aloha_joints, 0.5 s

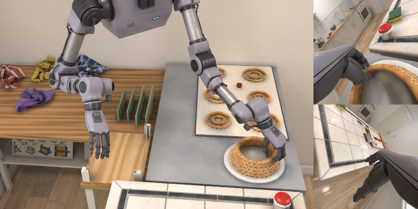R joints -20 22 135 -1 -79 9, 360 -379 252, 0 -29 -96, 100 0 0, 96, tips 15 -12 123, 26 105 124, 5 106 125, -16 106 122, -40 102 103. L joints 29 -4 49 -18 -43 24, 641 260 83, 0 0 -100, -97 -25 0, 20, tips 15 -29 124, 22 -65 125, 5 -65 125, -11 -40 66, -27 -38 59. Torso joints 717. Base. Camera 1443 -761 1253, -70 41 -59, 53 85 -3
[0.508, -0.062, 0.857, -0.313, -0.755, 0.421, 0.21, 0.015, -0.029, 0.124, 0.022, -0.065, 0.125, 0.005, -0.065, 0.125, -0.011, -0.040, 0.066, -0.027, -0.038, 0.059, -0.347, 0.391, 2.354, -0.019, -1.379, 0.151, 1.00, 0.015, -0.012, 0.123, 0.026, 0.105, 0.124, 0.005, 0.106, 0.125, -0.016, 0.106, 0.122, -0.040, 0.102, 0.103, 0.717, 0.000, 0.000, 0.000]

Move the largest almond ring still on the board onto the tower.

[0.461, -0.054, 1.041, -0.266, -0.885, 0.358, 0.19, 0.016, -0.029, 0.124, 0.022, -0.065, 0.126, 0.005, -0.065, 0.126, -0.012, -0.040, 0.066, -0.027, -0.038, 0.059, -0.348, 0.391, 2.354, -0.020, -1.379, 0.151, 1.00, 0.015, -0.012, 0.123, 0.026, 0.105, 0.124, 0.005, 0.106, 0.125, -0.016, 0.106, 0.122, -0.040, 0.102, 0.103, 0.717, 0.000, 0.000, 0.000]
